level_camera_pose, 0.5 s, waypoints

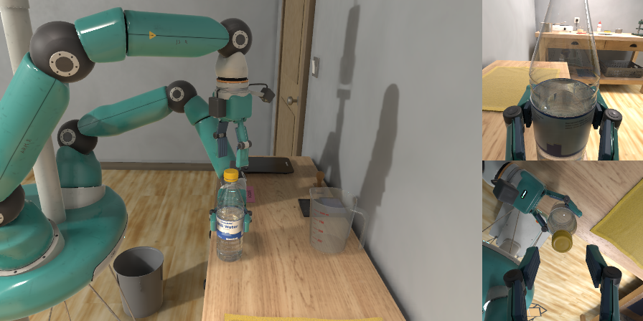R -14 254 681, 0 100 0, 64 0 -77, 58. L -15 412 667, -2 0 -100, -100 0 2, 59. Camera 1356, 1 36 93, 100 -2 0
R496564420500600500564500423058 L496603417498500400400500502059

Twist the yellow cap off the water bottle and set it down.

R496571420499600500563500422058 L496603417498500400400500502055
